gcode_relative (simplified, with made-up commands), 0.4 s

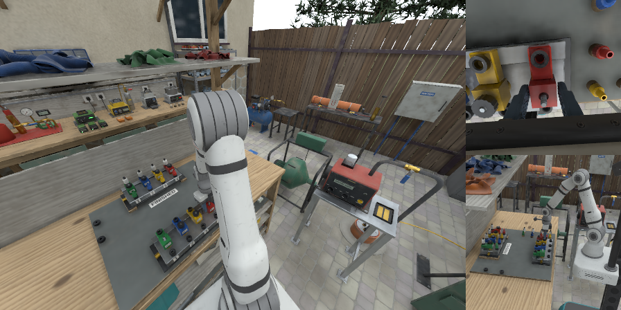R 438 -92 91, -1 -1 -100, 16 -99 1, 42. Base. Camera -6 98 728, 65 -49 -58, -60 -80 0

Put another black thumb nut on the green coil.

G91 G1 X0.0 Y-0.3 Z14.7 A0.0 B0.0 C0.0 S50.3
